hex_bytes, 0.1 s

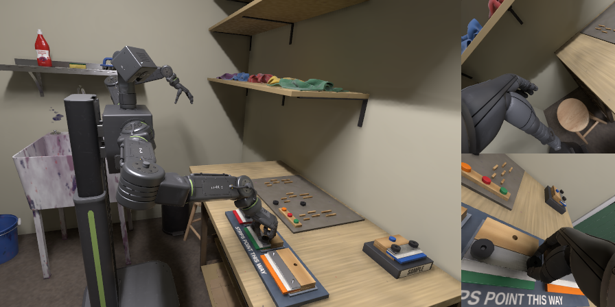R 142 503 677, 1 100 0, 100 -1 -7, 10, tips 11 24 105, 14 55 105, 5 38 58, -8 35 52, -18 34 47. L -277 186 1529, 0 100 0, -92 0 -40, 81, tips 13 10 103, 18 -89 104, 3 -90 105, -11 -90 102, -24 -88 86. Base. Camera 559, 2 31 95, 100 -6 0

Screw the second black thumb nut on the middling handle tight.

800800800800800800D228017DB7F37F982A7F4800800800800800800800800800800800800800800800000800800800800800800800800800800800800800800800800800800
